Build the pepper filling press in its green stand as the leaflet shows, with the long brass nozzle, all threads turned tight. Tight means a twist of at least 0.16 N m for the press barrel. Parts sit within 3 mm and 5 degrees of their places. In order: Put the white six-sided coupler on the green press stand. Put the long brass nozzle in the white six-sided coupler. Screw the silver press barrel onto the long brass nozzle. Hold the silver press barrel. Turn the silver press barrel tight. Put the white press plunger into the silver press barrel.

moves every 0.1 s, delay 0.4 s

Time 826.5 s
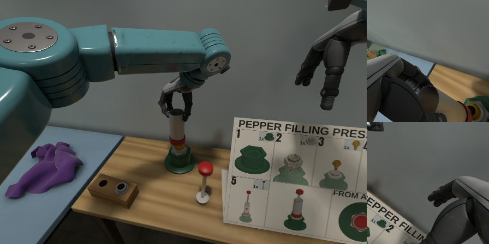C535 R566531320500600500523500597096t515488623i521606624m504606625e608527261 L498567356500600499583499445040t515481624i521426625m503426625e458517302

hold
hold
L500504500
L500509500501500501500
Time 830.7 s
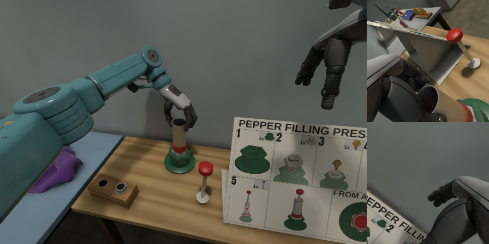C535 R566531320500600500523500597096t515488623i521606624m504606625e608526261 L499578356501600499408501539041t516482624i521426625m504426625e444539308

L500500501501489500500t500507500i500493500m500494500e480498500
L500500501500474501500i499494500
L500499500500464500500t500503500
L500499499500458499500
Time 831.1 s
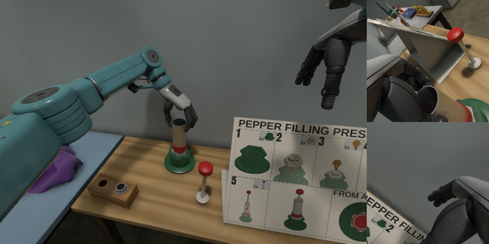C535 R566531320500600500523500597096t515488623i521606624m504606625e608526261 L499578356501600499407501537046t516485624i522424625m504423625e443539308

L501500500500455499500m500499500e464482490
L501499500500454499500
L501499500500455499500
L501500500500456499500
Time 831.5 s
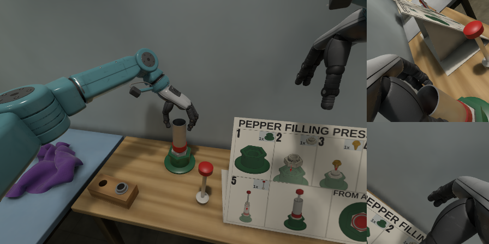C535 R566531320500600500523500597096t515488623i521606624m504606625e608526261 L499579357500600500400500498057t516490624i521418625m504418625e426538306

L501500501500456500500
L500500501500455500500
L500500501500452500500
L500500501500448500500
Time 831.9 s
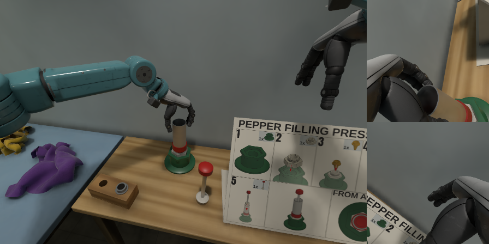C535 R566531320500600500523500597096t515488623i521606624m504606625e608527261 L499579357500600500423500436057t516490624i521418625m504417625e419528303

L501499501500446500500e544488504
L500499501500445500500
L500499501500445500500
L500501500500445501500e556506499
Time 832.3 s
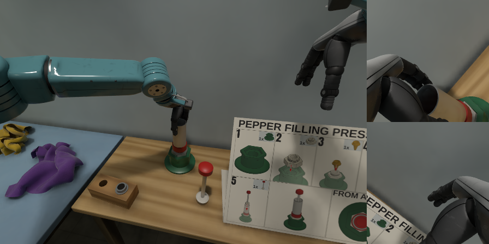C535 R566531320500600500523500597096t515488623i521606624m504606625e608527261 L499579357500600500481500402057t516490624i521418625m504417625e429522304

L500501499500448501500
L500500499499453500500
L500500499499460500500
L500501499499476501500
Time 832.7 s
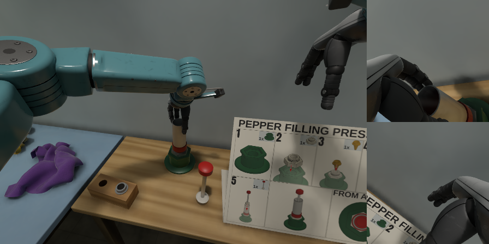C535 R566531320500600500523500597096t515488623i521606624m504606625e608526261 L499578358501600500558500419057t516490624i521418625m504417625e451521305

L501501499500491501500
hold
hold
Lt499497500i500503500m500503500
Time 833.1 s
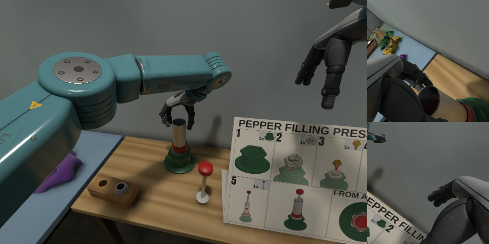C535 R566531320500600500523500597096t515488623i521606624m504606625e608526261 L499578357500600500595500470057t516490624i521418625m504417625e468528302

Lt499495500i500505500m500505500
Lt500495500i500505500m500505500
Lt500495500i500505500m500505500
Lt500496500i500505500m500505500
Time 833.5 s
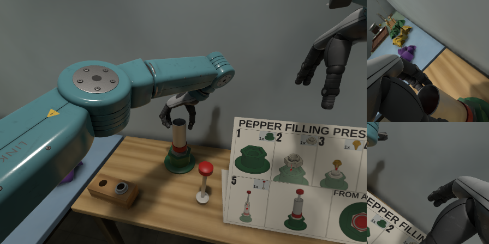C535 R566531320500600500523500597096t515488623i521606624m504606625e608526261 L499578357500600500596500473056t515489624i521418625m504418625e469528302

Lt500496500i500505500m500505500
Lt500501500i500501500m500501500
Lt501490499i500505499m500502499
Lt501480496i499511497m500505498
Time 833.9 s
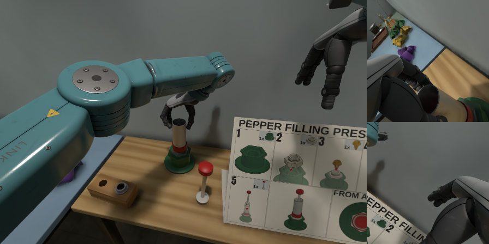C535 R566531320500600500523500597096t515488623i521606624m504606625e608526261 L499578357500600500596500473044t515484624i521424625m504424626e469528302

Lt502473493i499516496m500508497
L500500500500503500500t502475494m500509498
L500500500500518500500t502474494i500518496m501510498
L500500500500535500500
L500500499500545500500
L500500499499550500500
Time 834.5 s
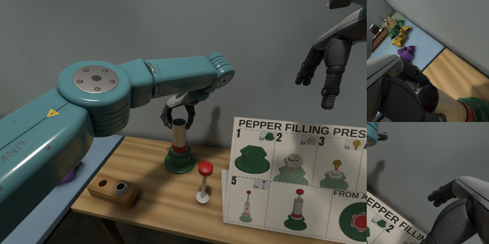C535 R566531320500600500523500597096t515488623i521606624m504606625e608526261 L499578357500600500596500472040t515481624i521426625m503426625e469528302

L500501499499554500500e446490501
L500501499500555499500
L500501499500555499500
L500501499499555500500e454507495
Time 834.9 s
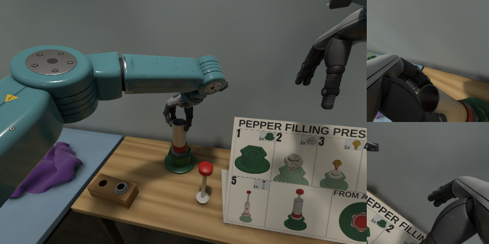C535 R566531320500600500523500597096t515488623i521606624m504606625e608526261 L499578357499600500562501421040t515481624i522427625m504426625e449522305

L500501499499553500500
L500501499500549500500
L499501500500546499500
L499501501499545499500
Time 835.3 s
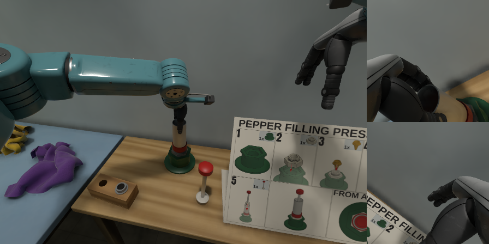C535 R566531320500600500523500597096t515488623i521606624m504606625e608526261 L499579357499600500484500401040t515481624i522426625m504426625e428523304

L499501501499544500500
L500501501500545500500e512529508
L500501500500548500500e524531510
L499501500500547500500
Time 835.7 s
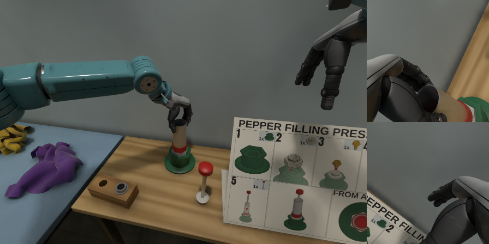C535 R566531320500600500523500597096t515488623i521606624m504606625e608527261 L499579357500600500424500435040t515481624i522427625m504426625e419530303

L499501500500543501500
L500501500500539501500
L500501500500530500500
L500501500500516500500
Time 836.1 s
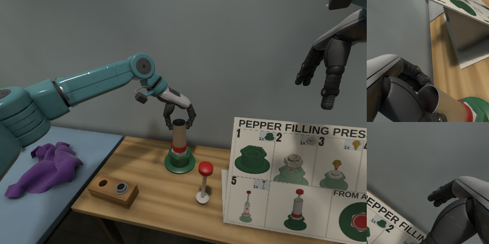C535 R566531320500600500523500597096t515488623i521606624m504606625e608526261 L499579357500600500400500497040t515481624i522427625m504426625e428541307

hold
hold
hold
L500501500501499501500t501485497i499509498m500505498
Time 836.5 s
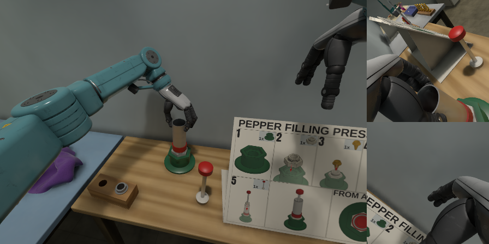C535 R566531320500600500523500597096t515488623i521606624m504606625e608526261 L498579357501600499408501539040t515481624i522427625m504426625e445540308

Lt500499500i500501500m500501500
L500501500500498500500t500501500i500499500m500499500
Lt500501500i500498500m500498500
L499500500500498500500t501501500i500498500m500498500
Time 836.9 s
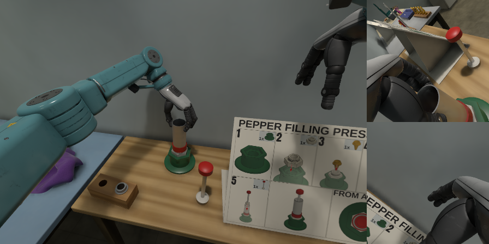C535 R566531320500600500523500597096t515488623i521606624m504606625e608526261 L499579357500600500408500539040t515482624i522427625m504426625e445540308

L500500500500496500500t501502500i500497500m500497500
L500500501500483500500t500507500i500493500m500493500
L500500500500469500500t500505500i499494500e455502496
L500499500500462499500
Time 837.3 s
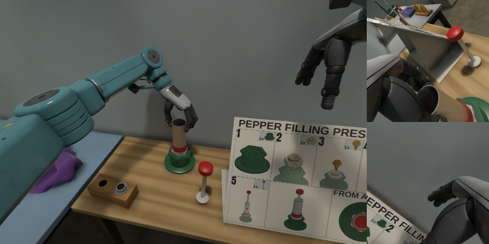C535 R566531320500600500523500597096t515488623i521606624m504606625e608526261 L498579356500600500407500537045t515484625i522424625m504424625e443540308

L500499499500457499500
L501500500500454499500
L501500500500454499500e477482492
L501499500500454499500
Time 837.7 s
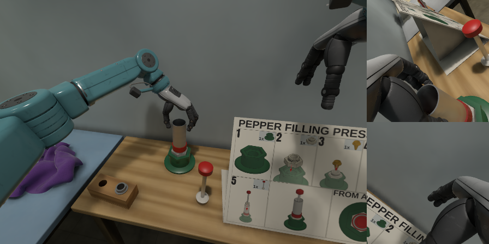C535 R566531320500600500523500597096t515488623i521606624m504606625e608526261 L499579357499600500400499499056t515489625i521418625m504417625e429541307

L501499499500453499500e499487498
L501499500500451499500
L501500501500448500500
L501500502500446500500
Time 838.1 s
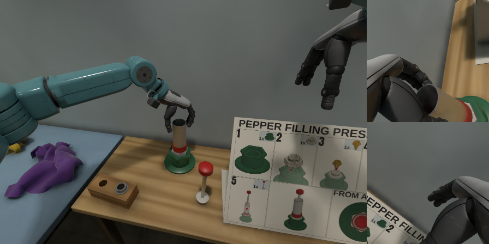C535 R566531320500600500523500597096t515488623i521606624m504606625e608526261 L499579357499600500423499436057t515489625i521418625m504417625e419534304

L501500501500445500500
L500500501500445500500e548492505
L500499501500445501500
L500499501500445501500
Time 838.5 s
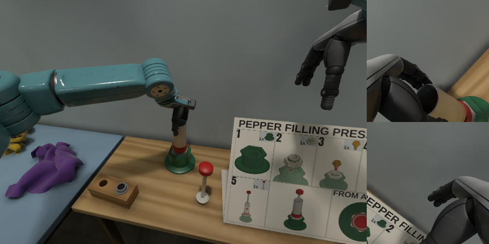C535 R566531320500600500523500597096t515488623i521606624m504606625e608527261 L499579357500600499487500401057t515489625i521418625m504417625e427531306

L500501499500448501500e553505496
L499501499500452501500
L500500499500457500500e550507490
L500501498499472500500
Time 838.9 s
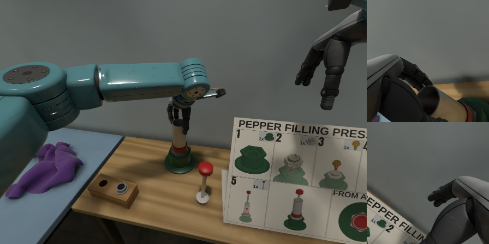C535 R566531320500600500523500597096t515488623i521606624m504606625e608527261 L499579358501600500563500422057t515489625i521418625m504417625e448530307

L500500499
hold
L500500500500500500500
hold
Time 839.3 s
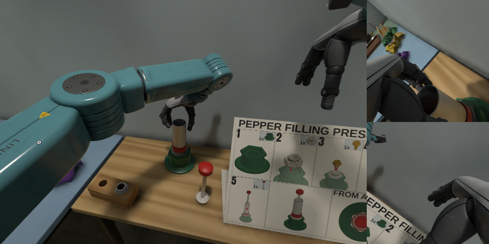C535 R566531320500600500523500597096t515488623i521606624m504606625e608526261 L499579357500600500596500472057t515489625i521418625m504417625e467532303

Lt500497500i500502500m500502500
Lt500493500i500505500m500505500
Lt500494500i500505500m500505500
Lt500495500i500505500m500505500
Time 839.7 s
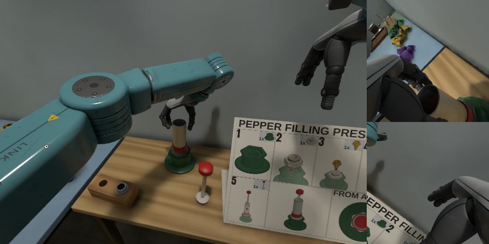C535 R566531320500600500523500597096t515488623i521606624m504606625e608526261 L499579357500600500596500473057t515489625i521418625m504417625e468532303

Lt500496500i500505500m500505500
Lt500496500i500500501m500505500
Lt500501500i500499500m500505500
Lt500493499i500505499m500502499
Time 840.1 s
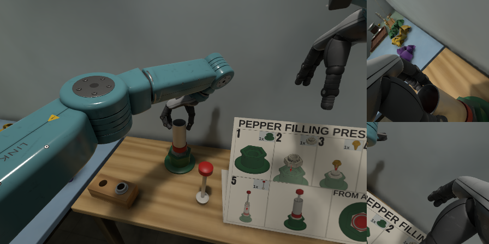C535 R566531320500600500523500597096t515488623i521606624m504606625e608526261 L499579357500600500596500473046t515483625i521423625m504422625e468532303

Lt501483496i500512497m500505498
Lt502473493i499517496m500508497
L500500500500501500500
L500500500500515500500t502474493i499517496m501510497
L500500500500532500500m501510498e463488509
L500500500500543500500
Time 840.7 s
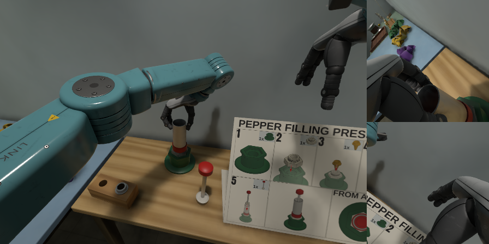C535 R566531320500600500523500597096t515488623i521606624m504606625e608527261 L499579357500600500596500473041t515481624i522425625m504426625e468533303

L500500500500549500500
L500500500500553500500
L500500499500555500500e446496499
L500501499500555499500
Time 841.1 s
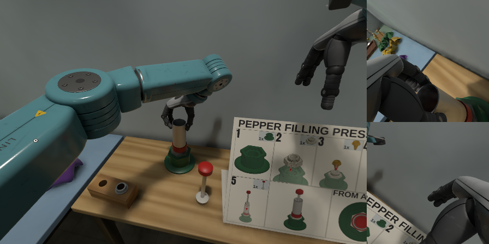C535 R566531320500600500523500597096t515488623i521606624m504606625e608526261 L499579357500600500583500444040t516480624i521425625m504426625e455529306

L500501500499555499500
L500501500499554500500e462510494
L500501500500551500500
L500501499500548499500
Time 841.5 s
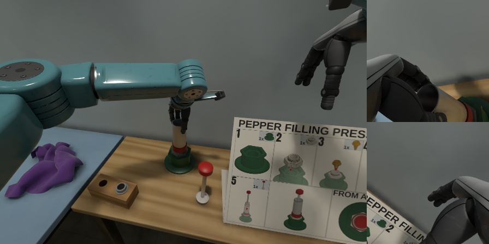C535 R566531320500600500523500597096t515488623i521606624m504606625e608527261 L499579357499600500519501402040t516480624i521425625m504426625e432528306

L500501500499547499500
L500501500499546500500
L500501501500546500500
L499501500500547500500
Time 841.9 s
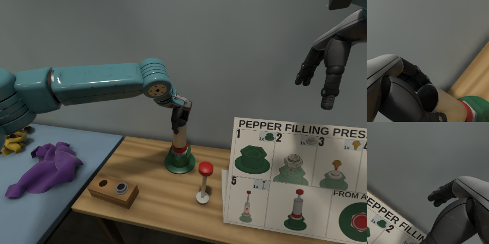C535 R566531320500600500523500597096t515488623i521606624m504606625e608527261 L499579357499600500445500417040t516480624i521425625m504426625e419533304

L499501500500547500500
L500501500500543500500t500474493m501510497
L500501500500539500500
L500501499501531500500
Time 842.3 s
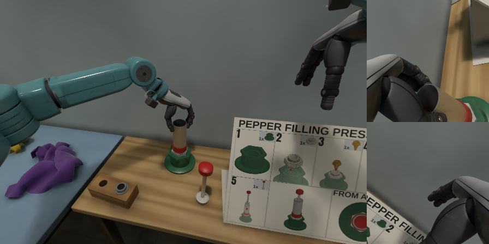C535 R566531320500600500523500597096t515488623i521606624m504606625e608527261 L499579357500600500404500471040t516480624i521425625m504426625e424540306

L501501499501517501500
hold
L500501500500501501500
hold
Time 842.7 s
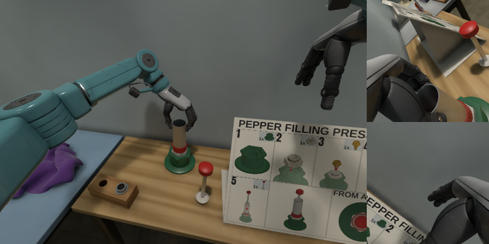C535 R566531320500600500523500597096t515488623i521606624m504606625e608526261 L499580357501600500405501531040t515480624i521425625m504426625e442541308

hold
Lt501484497i499510498m500506498
L500500500501498501500t500497500i500502500m500501500
Lt500501500i500499500m500499500
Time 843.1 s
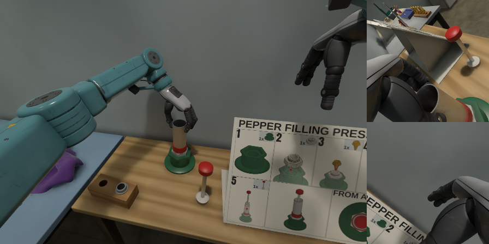C535 R566531320500600500523500597096t515488623i521606624m504606625e608527261 L499580357501600500408501540040t515480624i521425625m504426625e445541308

L500501501500498500500t500501500i500498500m500498500
Lt500501500i500498500m500498500
L500500500500496500500t500501500i500497500m500497500
L500500500500483501500t501507500i500493500m500493500
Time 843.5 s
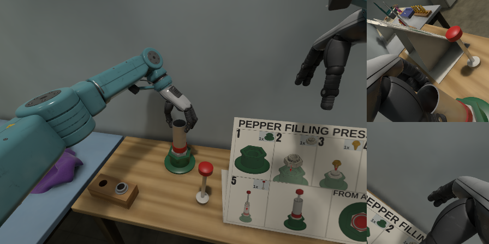C535 R566531320500600500523500597096t515488623i521606624m504606625e608527261 L499580356500600500408500538043t515483624i521424625m504425625e444541308

L500500500500469500500t501508500i500495500
L500500500500461499500t501506500
L500500500500457499500t500501500e458495492
L500500500500454500500
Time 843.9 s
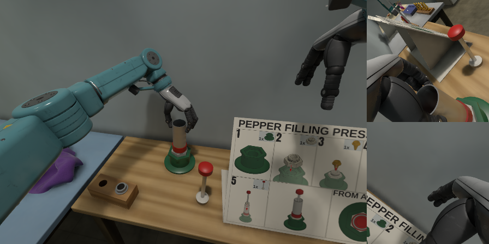C535 R566531320500600500523500597096t515488623i521606624m504606625e608527261 L499580357499600500404499527050t515486624i521420625m504421625e439542308

L501499500501454499500t500498500
L501499500501455499500
L501500500500453499500e499490499
L500500500499450499500
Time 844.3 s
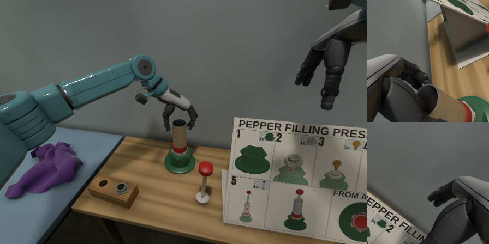C535 R566531320500600500523500597096t515488623i521606624m504606625e608527261 L499580357499600500406499466058t515490624i521417625m504417625e422540305

L501500501500448499500
L501499501500446500500
L501500501500445500500
L500500501500445500500e547491505
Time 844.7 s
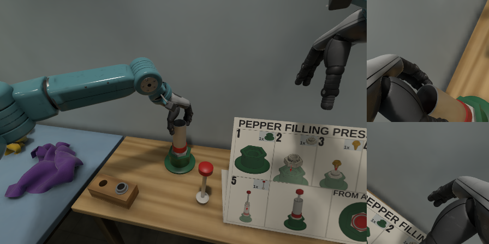C535 R566531320500600500523500597096t515488623i521606624m504606625e608526261 L499580357500600500450499413057t515489624i521417625m504417625e420535304

L500500501500445501500
L500499500500445501500
L500501499499448501500e556502496
L500501499499453501500e553497491
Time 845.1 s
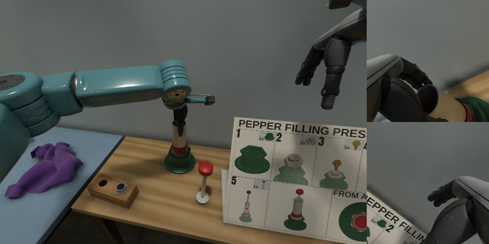C535 R566531320500600500523500597096t515488623i521606624m504606625e608526261 L499580357501600500528500404057t515489624i521417625m504417625e436532307

L500500499500457500500
L500499499500472500500
L500501500500489500500
hold
